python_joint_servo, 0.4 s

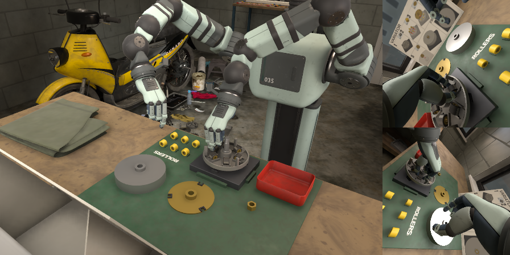R joints 131 34 45 80 31 -44 -87, 576 -173 130, 1 -1 -100, 43 90 0, 23, tips 13 15 105, 13 63 105, 5 37 63, -9 33 55. L joints 138 -10 52 98 52 -6 13, 508 -32 66, 0 7 -100, -100 0 0, 5, tips 13 -26 105, 13 -51 106, 6 -36 62, -9 -34 55. Torso joints 631. Base. Camera 1122 312 519, -72 -49 -49, -57 82 1
right.servo_j([2.292, 0.590, 0.792, 1.391, 0.534, -0.765, -1.517])
right.gripper.move(0.023)
right.move_thumb(0.013, 0.015, 0.105)
right.move_index(0.013, 0.063, 0.105)
right.move_middle(0.005, 0.037, 0.063)
right.move_ring(-0.009, 0.033, 0.055)
left.servo_j([2.402, -0.167, 0.904, 1.711, 0.910, -0.100, 0.234])
left.gripper.move(0.005)
left.move_thumb(0.013, -0.026, 0.105)
left.move_index(0.013, -0.051, 0.106)
left.move_middle(0.006, -0.036, 0.062)
left.move_ring(-0.009, -0.034, 0.055)
torso.move(0.631)
base.move(0.000, 0.000, 0.000)

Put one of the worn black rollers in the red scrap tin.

right.servo_j([2.294, 0.596, 0.792, 1.402, 0.534, -0.757, -1.513])
right.gripper.move(0.015)
right.move_thumb(0.013, 0.021, 0.104)
right.move_index(0.013, 0.057, 0.104)
right.move_middle(0.005, 0.037, 0.062)
left.servo_j([2.414, -0.167, 0.911, 1.708, 0.919, -0.117, 0.237])
left.gripper.move(0.000)
left.move_thumb(0.015, -0.041, 0.099)
left.move_index(0.016, -0.035, 0.099)
left.move_middle(0.006, -0.037, 0.058)
left.move_ring(-0.009, -0.034, 0.052)
